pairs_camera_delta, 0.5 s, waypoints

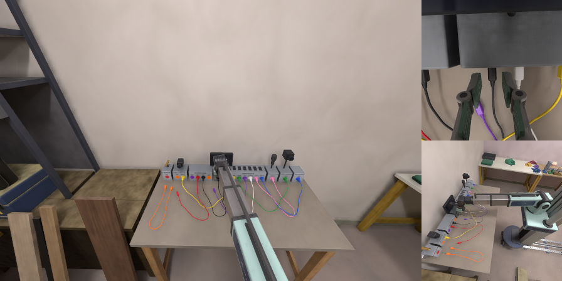R 56 273 1083, 0 65 76, 100 1 -1, 30. Base. Camera 1692, 0 -86 -50

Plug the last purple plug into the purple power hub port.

position x=-26 y=+34 z=-75 rotation rx=-0.5 ry=-15.6 rz=-9.2 | base forward=+0 left=+0 turn_left=+0.0
